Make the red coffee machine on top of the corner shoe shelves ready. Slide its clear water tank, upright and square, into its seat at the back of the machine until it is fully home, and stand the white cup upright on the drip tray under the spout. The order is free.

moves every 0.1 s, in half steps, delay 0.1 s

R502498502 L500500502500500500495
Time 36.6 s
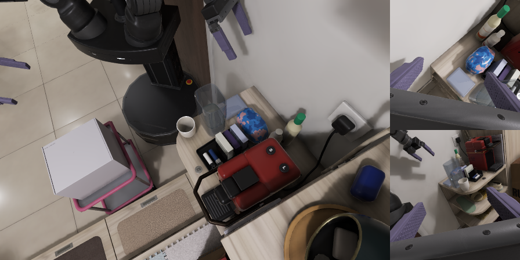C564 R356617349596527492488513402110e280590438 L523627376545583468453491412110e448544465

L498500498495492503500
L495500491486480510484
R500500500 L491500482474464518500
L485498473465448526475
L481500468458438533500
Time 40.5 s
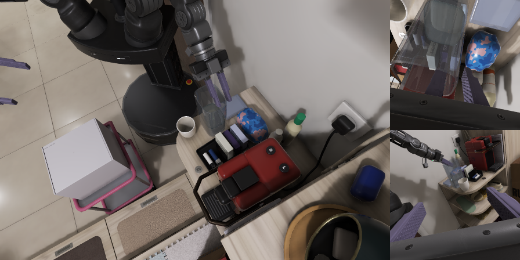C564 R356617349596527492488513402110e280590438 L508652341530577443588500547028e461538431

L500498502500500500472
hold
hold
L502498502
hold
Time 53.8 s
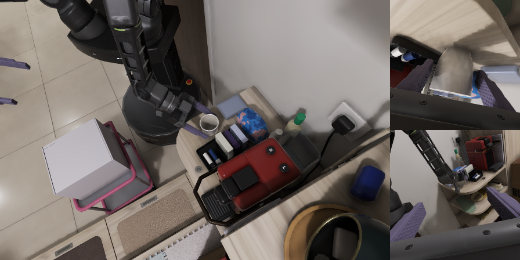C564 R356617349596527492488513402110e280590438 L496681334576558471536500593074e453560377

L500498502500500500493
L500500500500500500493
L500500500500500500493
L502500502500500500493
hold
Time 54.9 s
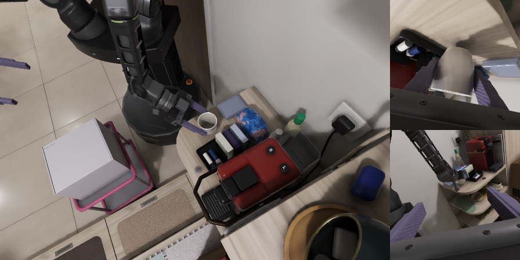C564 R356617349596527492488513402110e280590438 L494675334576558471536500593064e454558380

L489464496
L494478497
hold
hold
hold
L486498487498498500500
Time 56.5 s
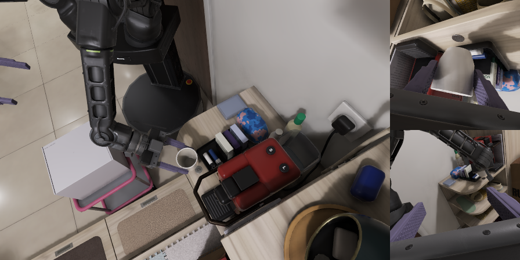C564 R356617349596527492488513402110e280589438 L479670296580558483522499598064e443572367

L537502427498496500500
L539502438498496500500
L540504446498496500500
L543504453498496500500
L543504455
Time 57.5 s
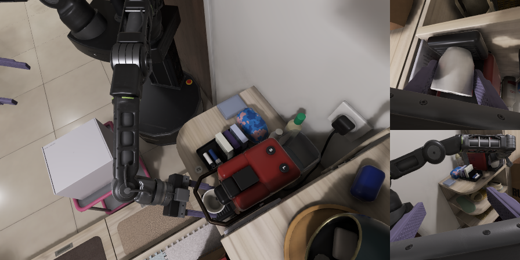C564 R356617349596527492488513402110e280589438 L498674267581557491512499599064e445611355

hold
hold
L502498502
hold
hold
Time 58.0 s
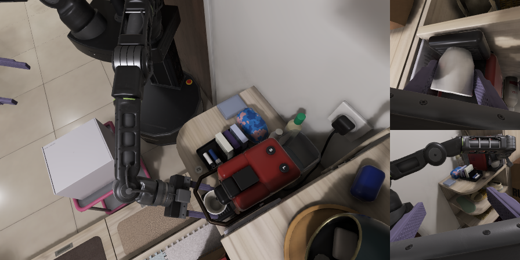C564 R356617349596527492488513402110e280590438 L499674266582557490512500599064e445612355

hold
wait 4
L502498502500500500510
L502498502500500500507
hold
L499498504
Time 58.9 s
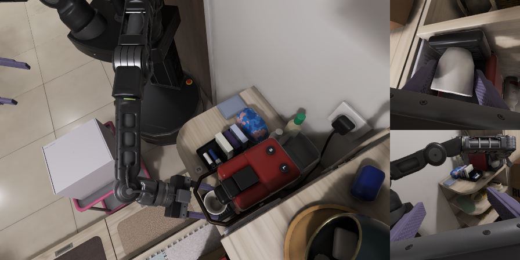C564 R356617349596527492488513402110e280590438 L499674266582557490512500599072e445613355

L497498504
L487498504
L471496505500500502507
L452486508
L441476512500500500516
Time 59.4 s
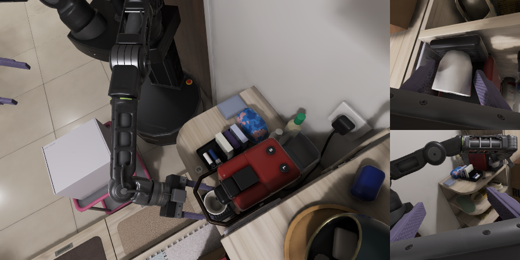C564 R356617349596527492488513402110e280590438 L494673267581558490512500599071e444611355

L435470513
L439468512500500500511e457478504
L454472510
L468480507
L487490506
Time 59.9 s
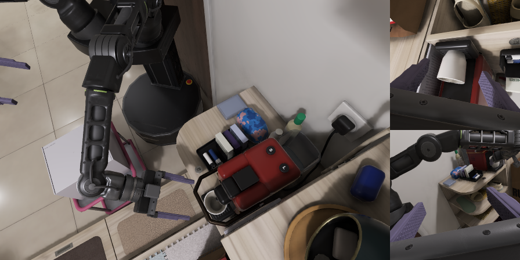C564 R356617349596527492488513402110e280590438 L479666269581557490513500599090e435603356

hold
hold
hold
hold
hold
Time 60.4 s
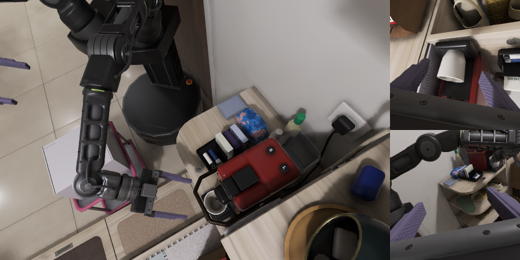C564 R356617349596527492488513402110e280590438 L477666269581558490513500599090e434602356

hold
hold
hold
hold
hold
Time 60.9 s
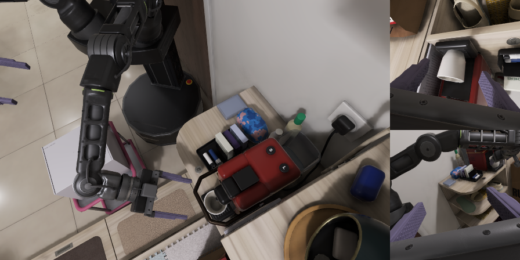C564 R356617349596527492488513402110e280590438 L477666269581558490513500599090e434602356

done
